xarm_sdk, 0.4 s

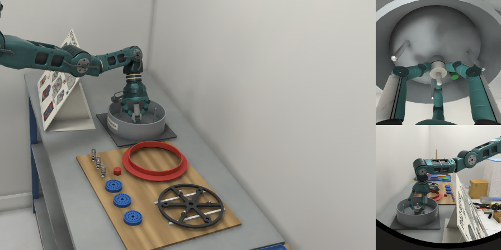R 630 223 58, 19 14 -97, 20 96 18, 34, tips 0 -26 152, 22 12 152, -21 12 153. Base. Camera 75 -1301 945, 40 78 -49, 91 -39 13
arm.set_servo_cartesian([629.9, 223.0, 58.5, 169.7, 8.8, 166.6])
arm.set_gripper_position(195)
arm.move_thumb(0.0, -26.0, 152.1)
arm.move_index(21.5, 12.4, 152.0)
arm.move_middle(-21.5, 12.4, 152.7)
base.move(0.0, 0.0, 0.0)

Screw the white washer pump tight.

arm.set_servo_cartesian([629.9, 223.1, 58.2, 169.3, 8.4, 181.4])
arm.set_gripper_position(228)
arm.move_thumb(0.0, -28.6, 152.1)
arm.move_index(24.1, 13.7, 152.1)
arm.move_middle(-23.3, 13.9, 152.7)
base.move(0.1, 0.0, 0.0)
